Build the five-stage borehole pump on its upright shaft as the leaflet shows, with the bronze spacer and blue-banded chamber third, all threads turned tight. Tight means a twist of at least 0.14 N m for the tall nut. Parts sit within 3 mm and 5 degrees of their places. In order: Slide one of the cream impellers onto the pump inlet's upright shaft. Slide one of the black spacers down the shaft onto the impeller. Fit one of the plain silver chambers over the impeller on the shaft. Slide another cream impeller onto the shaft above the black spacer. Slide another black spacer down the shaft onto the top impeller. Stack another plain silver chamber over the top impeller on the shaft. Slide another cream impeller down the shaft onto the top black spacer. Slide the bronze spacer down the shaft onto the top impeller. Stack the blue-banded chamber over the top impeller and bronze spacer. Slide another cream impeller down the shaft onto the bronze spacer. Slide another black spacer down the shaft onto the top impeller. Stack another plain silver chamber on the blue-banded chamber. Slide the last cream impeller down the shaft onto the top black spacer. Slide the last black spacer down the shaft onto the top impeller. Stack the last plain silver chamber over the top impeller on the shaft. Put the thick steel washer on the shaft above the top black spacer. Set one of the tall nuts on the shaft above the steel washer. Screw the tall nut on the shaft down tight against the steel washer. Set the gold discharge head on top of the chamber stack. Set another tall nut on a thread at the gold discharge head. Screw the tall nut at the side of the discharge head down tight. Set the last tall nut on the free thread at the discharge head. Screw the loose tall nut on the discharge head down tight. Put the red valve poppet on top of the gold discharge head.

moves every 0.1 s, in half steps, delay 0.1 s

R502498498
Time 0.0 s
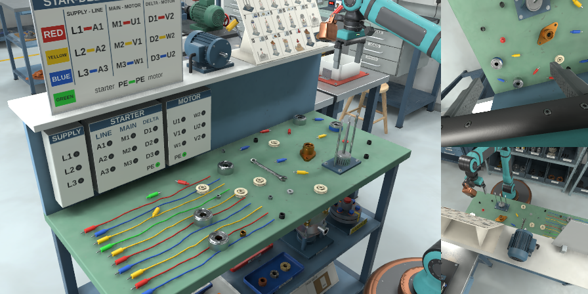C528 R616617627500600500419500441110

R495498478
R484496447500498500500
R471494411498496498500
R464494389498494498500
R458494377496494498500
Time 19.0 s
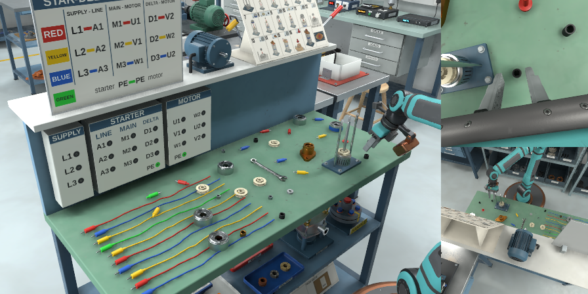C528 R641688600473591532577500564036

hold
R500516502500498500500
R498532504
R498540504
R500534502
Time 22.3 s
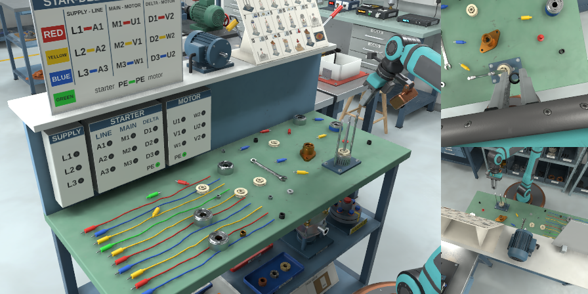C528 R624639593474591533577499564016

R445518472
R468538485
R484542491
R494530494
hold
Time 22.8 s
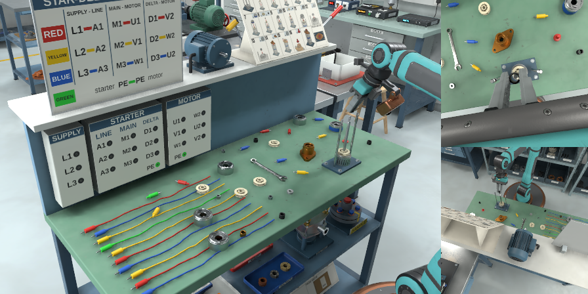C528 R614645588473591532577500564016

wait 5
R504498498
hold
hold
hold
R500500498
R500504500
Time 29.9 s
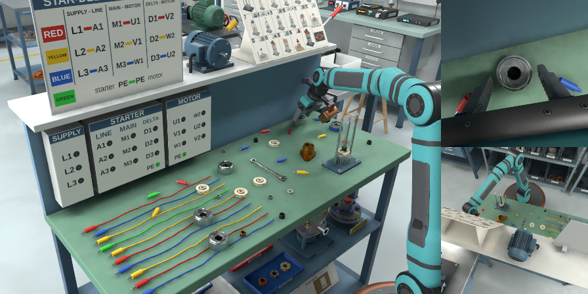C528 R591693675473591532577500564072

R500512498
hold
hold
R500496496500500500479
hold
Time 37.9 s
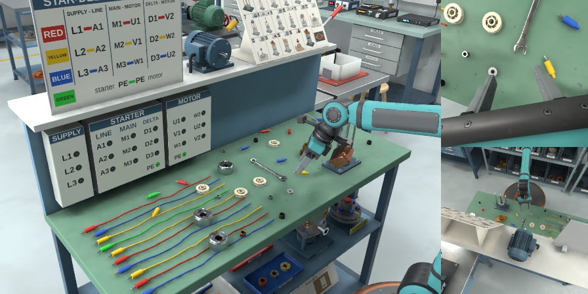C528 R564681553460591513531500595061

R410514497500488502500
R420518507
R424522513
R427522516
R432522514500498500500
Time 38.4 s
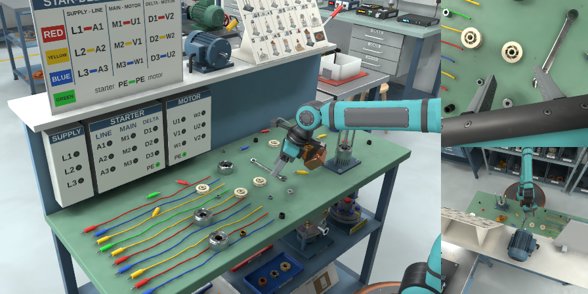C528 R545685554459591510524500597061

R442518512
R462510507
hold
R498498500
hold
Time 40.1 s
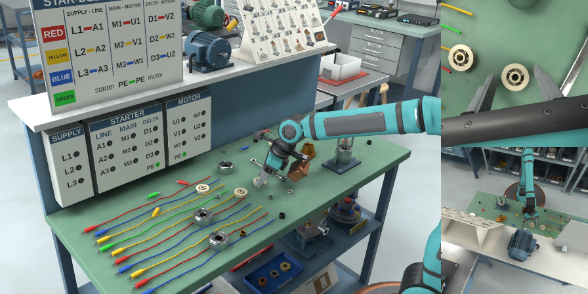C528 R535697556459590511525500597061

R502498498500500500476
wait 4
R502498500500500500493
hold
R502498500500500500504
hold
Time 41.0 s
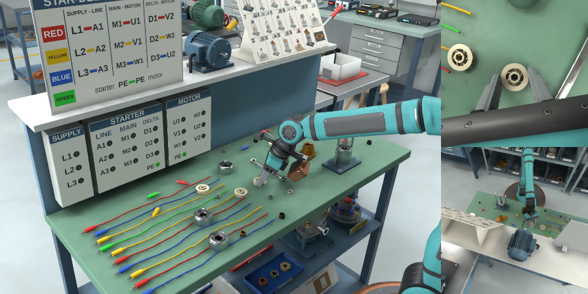C528 R535697556459590511525500597043

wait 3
R518470495
R538440491
R562412492500504500500
R576404501500508500500
R583406517500516500500
R589410533500524500500
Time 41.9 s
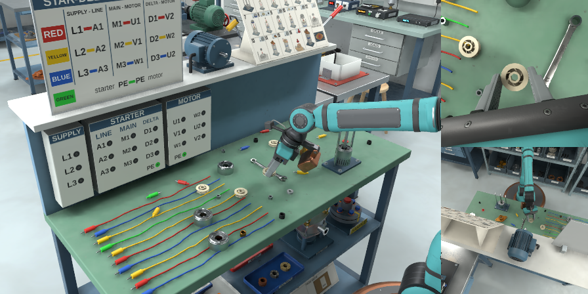C528 R544685555459590511527500596043

R593416543500528500500
R594420549500530500500
R594420549502532498500
R594422549502532498500
R596422549502532498500
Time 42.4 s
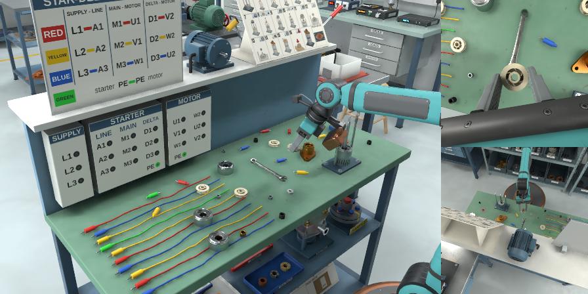C528 R564666564462590519546501589043

R596420551500532500500
R596420551500534500500
R596422551500534500500
R598424551502532498500
R600432551502528498500
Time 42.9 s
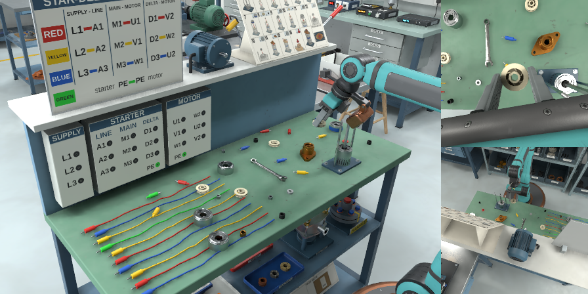C528 R586648575467590528566501575043

R606450550500522498500
R606472548500516500500
R591498539
R567518528
R540536515
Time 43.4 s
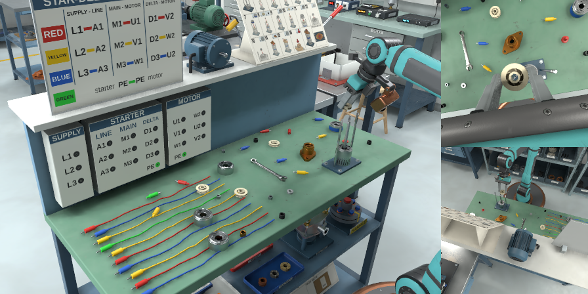C528 R609639586472590532577501564043

R522542509500502498500
R510530502
hold
hold
hold
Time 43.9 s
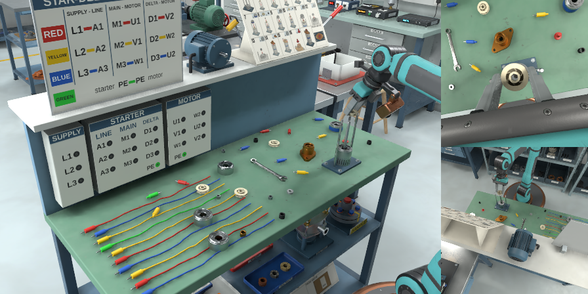C528 R614646588473591533578500563043

R500500498500498500500
R500504498
R500520500
R500538500
R502550498
R502556498
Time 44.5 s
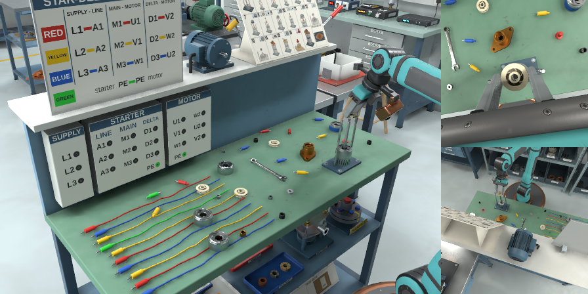C528 R614649588473591532577500564043

R502568498
R500582498
R500590498
R502588498
R502570498
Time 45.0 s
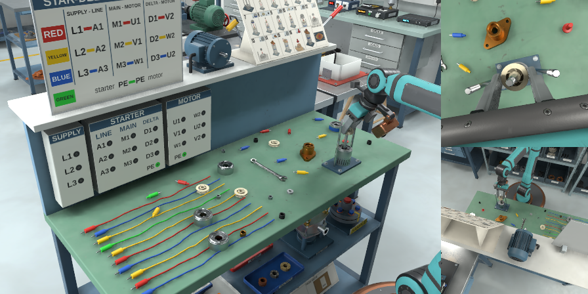C528 R614666588473590533577500564043

R500548498
R500532498
R502524498
R502518498
hold
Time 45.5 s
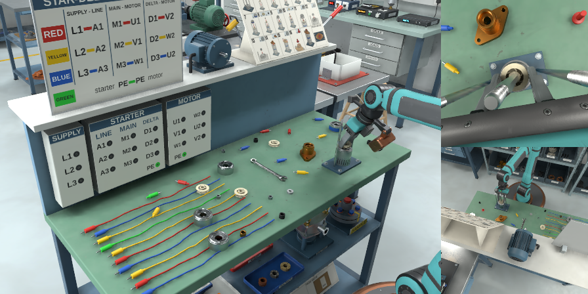C528 R614678588473591533577500564043

hold
R500500500500498500510
R500500500500498500505
hold
hold
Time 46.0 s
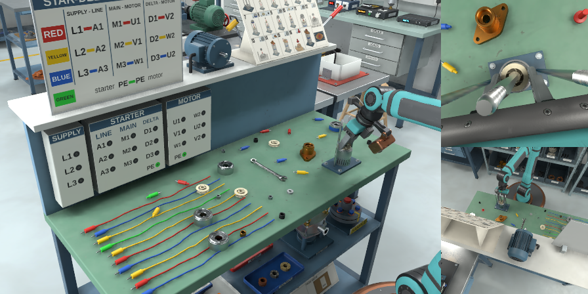C528 R614679588472590533577500564043

hold
hold
R504496494
R521488475
R544480453
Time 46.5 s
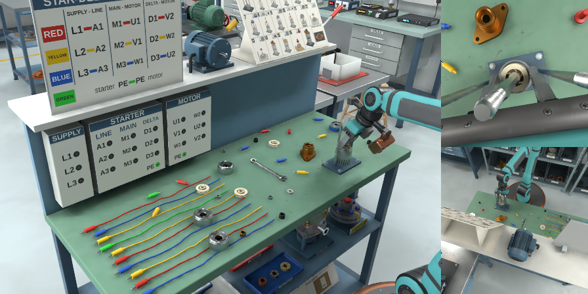C528 R614679588473591532577500564048

R566474444
R579478457500502500496
R586492507
R584506559500500498495
R583516597500500498500
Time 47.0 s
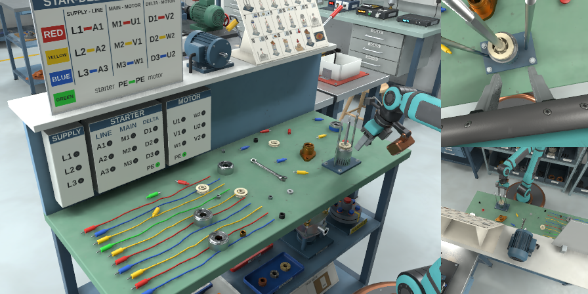C528 R628675580472590533577500564044

R582520609500500498497
R582522609
R580520609500502500497
R580522609
R576520609
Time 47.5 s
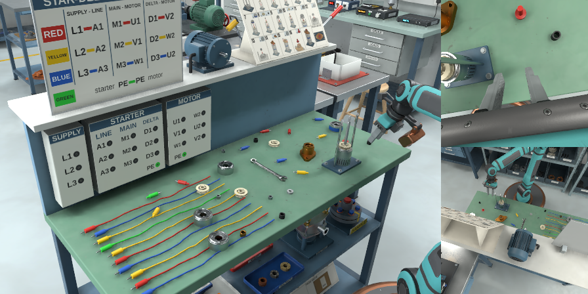C528 R646679602472590532576500564035

R555526602
R527528591
R496530574
R478528557
R479518533
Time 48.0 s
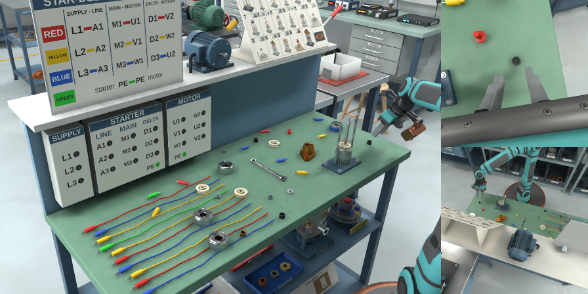C528 R656685624472590532577501564035

hold
hold
hold
hold
R498498498
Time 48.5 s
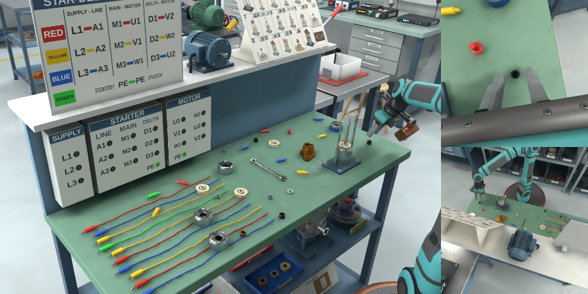C528 R653688629473590533577500564035

hold
R498508498500500498500
R498524498
R496536500
R496536500
R496530498
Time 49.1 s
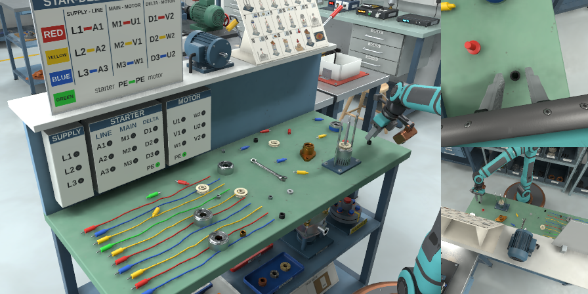C528 R653693629473591533577500564035

R498522498
R500516498
R500508498
hold
hold
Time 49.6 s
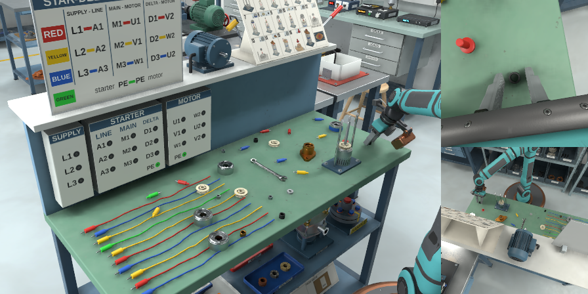C528 R653697629473591533577500564035

R500498498498500500476
hold
hold
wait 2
R500498498502500500493
R500498498502500500504
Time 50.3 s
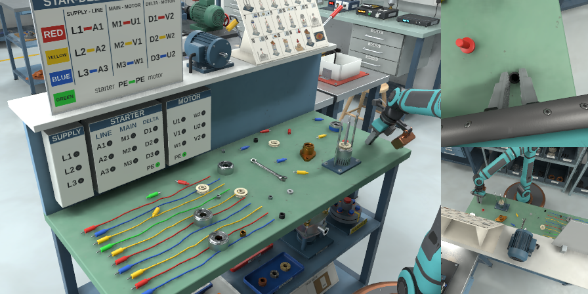C528 R653697629473591532577500564017

hold
hold
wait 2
R498464496
R496430494
R490396486
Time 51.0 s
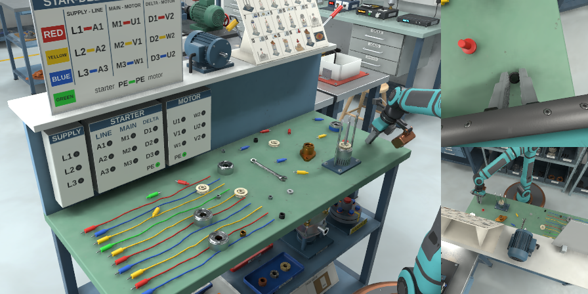C528 R652692629473591533577500564017

R481384475
R465384463
R456388451
R450392444
R448394440
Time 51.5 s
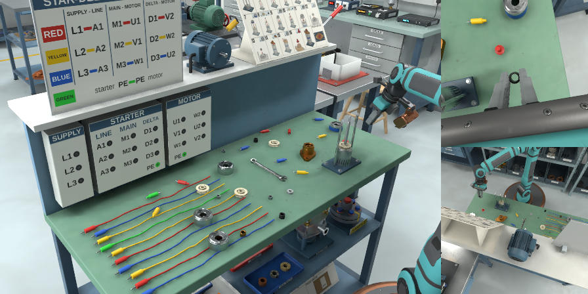C528 R646670622474591533577499563017

R448396440
R446398440
R442404436
R434416428
R427440420
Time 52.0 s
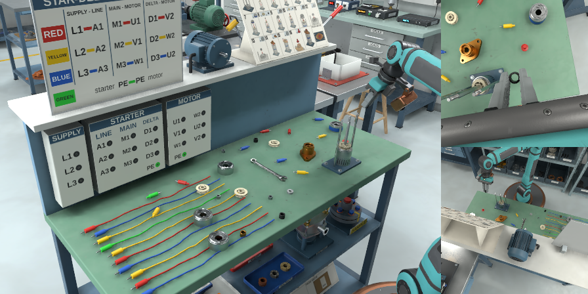C528 R633647609474591533577499563017

R421464413
R423486413
R431500422
R450518444
R471530467
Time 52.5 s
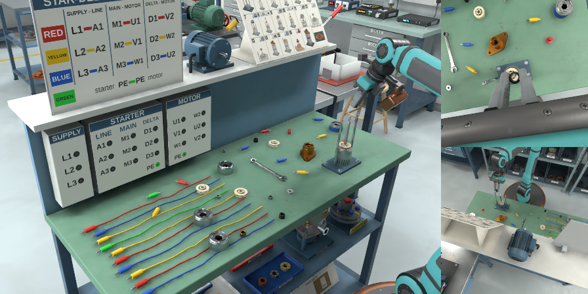C528 R616641591474591533577499563017

R486526486
R496514494
hold
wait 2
R502500498
R502504498
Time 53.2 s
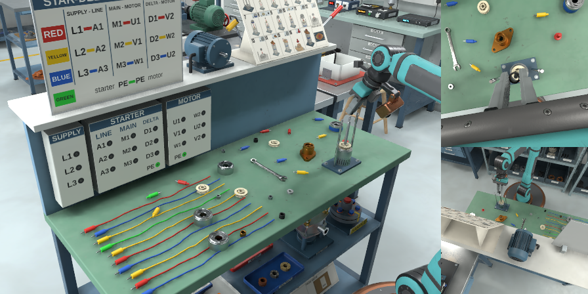C528 R614646588473591533577500564017

R502520498
R500534498
R500546498
R500552498
R502564498
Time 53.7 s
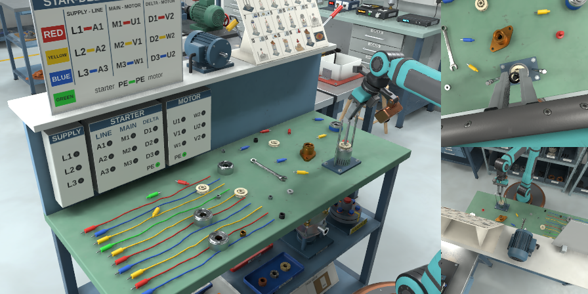C528 R614651588473591533577500564017

R502574498
R502580498
R502578498
R502560498
R502542498
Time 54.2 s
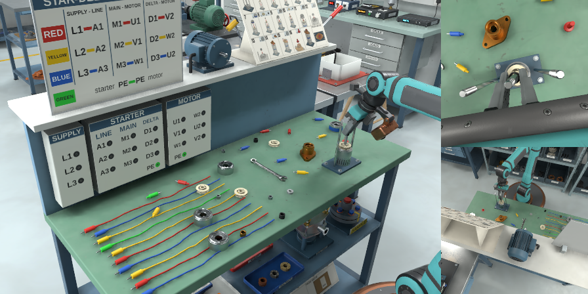C528 R614669588473591533577500564017

R502528498
R502524498
R500514498
hold
hold
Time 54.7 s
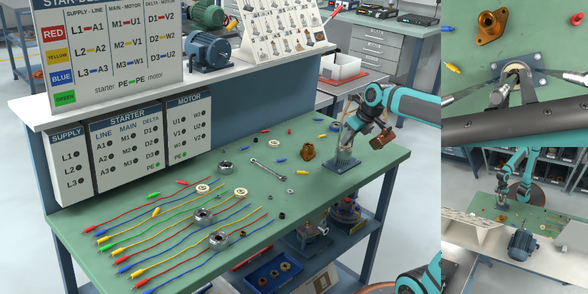C528 R614676588473591533577500564017

hold
R502500500500500500510
R502500500500500500506
hold
hold
R510490486
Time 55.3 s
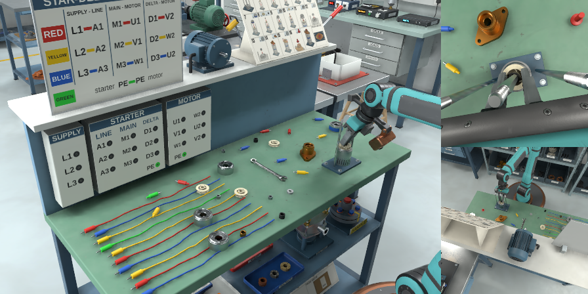C528 R614676588473591533577500564023

R527476465
R542454449
R544432447
R533408461
R519386479
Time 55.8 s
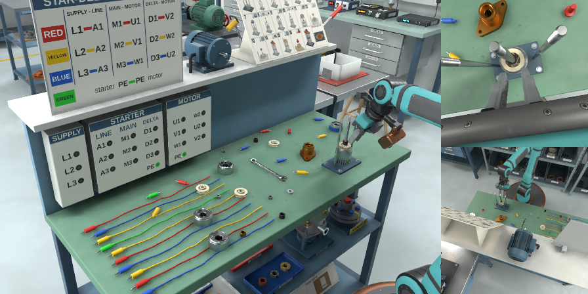C528 R620669581473591533577500564023

R498376492500498500500
R478376497500496500500
R446400496500490500500
R410436495500484500500
R382472494500478500500
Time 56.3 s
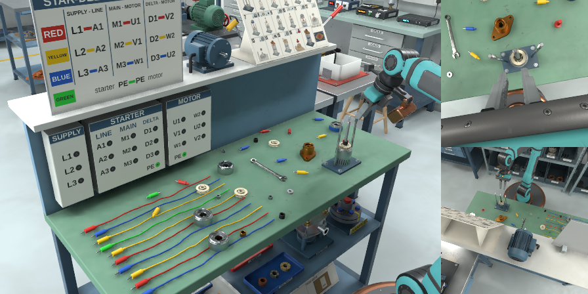C528 R618643578473591532576499565023

R368494494500476502500
R364510494500476502506
R366522492500476502500
R370536490498476502508
R372548488498474502500
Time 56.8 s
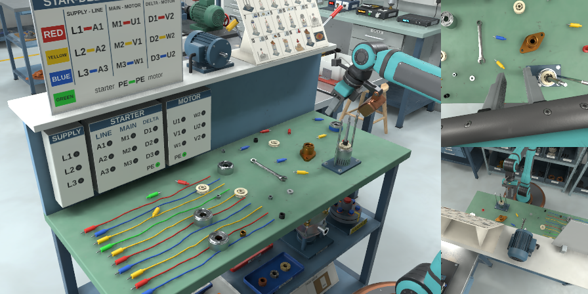C528 R587643577468591527562499578035

R376556488500474502507
R380562488500476502500
R382566488500476502508
R382568488500476502500
R384568488500476502507
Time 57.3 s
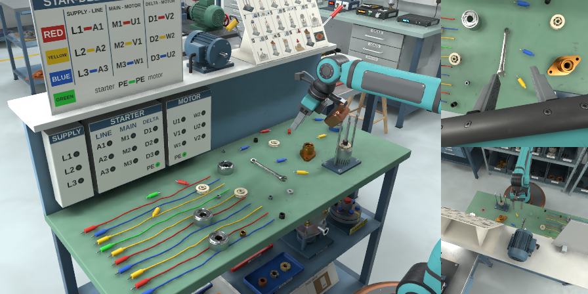C528 R563654575464591521548499588050

R384566488500476502500
R384566488500476502508
R382566488500476502500
R384568488500478500507
R386568488500478500500
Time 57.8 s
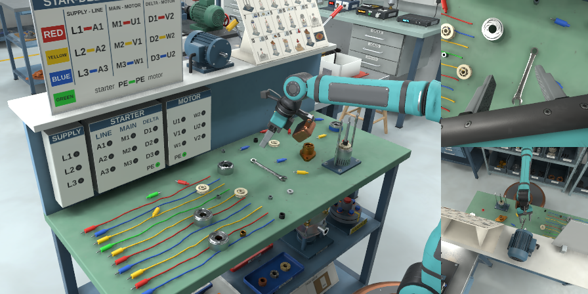C528 R536669573460591514531499595065

R392562490500480502500
R406552497500486502500
R420542501500492502500
R432536506
R450526504500498502503
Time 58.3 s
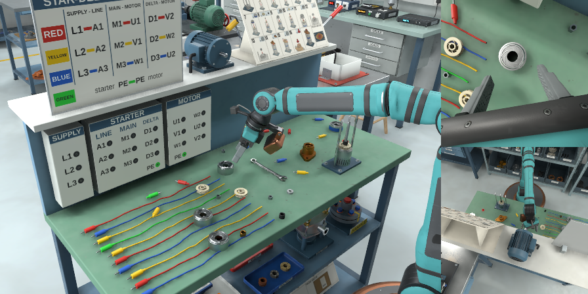C528 R514683573459591509519499598072

R474512503
hold
hold
R502498500
hold
hold
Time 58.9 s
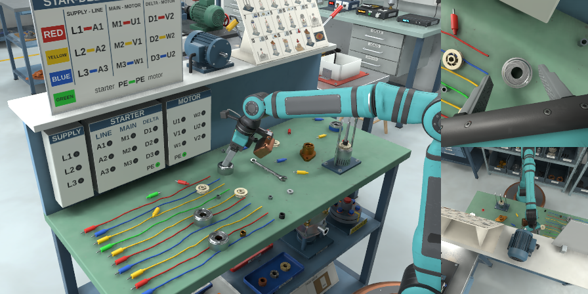C528 R507686573458590508518499598075

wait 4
R504496502
hold
hold
hold
R502516500
R502534500
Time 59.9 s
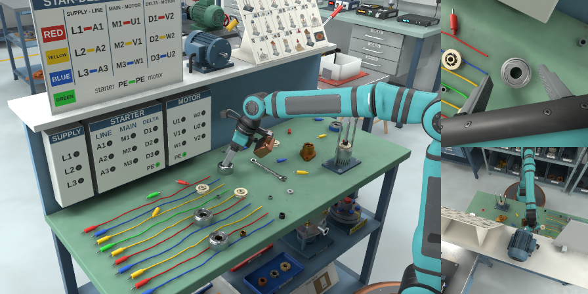C528 R507686574458590508518500598075

R502542500
R502534500
R504526500
R504520500
R504512500
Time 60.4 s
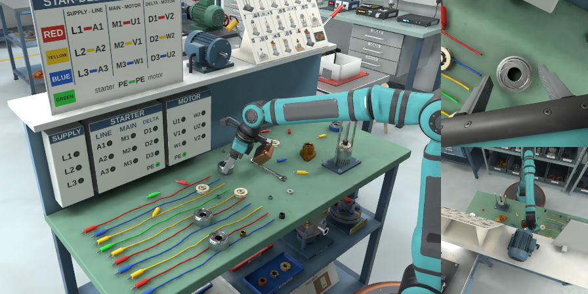C528 R507694574458590508518500598075

hold
hold
hold
R502496500500500498476
hold
